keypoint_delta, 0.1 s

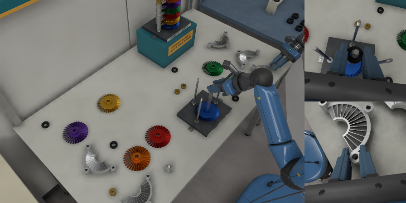R 628 976 1006, -65 71 -27, -38 0 92, 20. L 243 806 716, -51 71 49, 69 0 73, 30. Base. Camera 1004, -1 78 62, 100 1 0

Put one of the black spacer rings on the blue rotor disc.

R500495500493500519508500482 L500504500480500479520500522 B500500500
